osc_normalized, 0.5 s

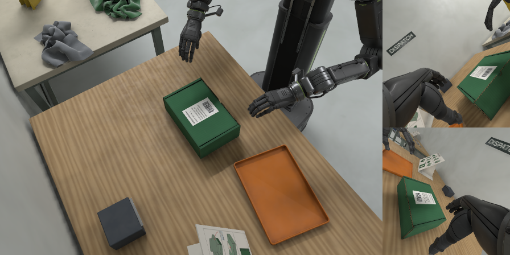R 446 -139 973, 24 10 -97, 87 41 26, 80, tips 12 -7 104, 18 85 105, 4 85 106, -10 86 102, -23 85 87. L 476 194 961, 46 -26 -85, -74 42 -53, 70, tips 13 2 104, 18 -81 105, 3 -80 106, -10 -81 102, -23 -79 90. Base. Camera 1013 463 1872, -32 -38 -87, -69 72 -6

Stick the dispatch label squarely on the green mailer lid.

done
